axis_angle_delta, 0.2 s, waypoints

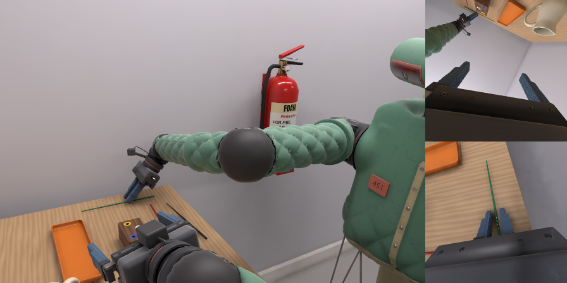R 702 -555 16, 63 -2 -77, -3 -100 0, 17. L 857 -2 252, 11 -98 -19, 98 13 -13, 110. Camera 992 476 579, -48 -82 -32, -87 50 3

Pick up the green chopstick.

right position: 0.0 0.0 -0.2; rotation: 0.95 0.24 -0.19 0.1; gripper: 0.0
left position: 0.0 0.0 0.0; rotation: 0.94 -0.35 0.06 0.1
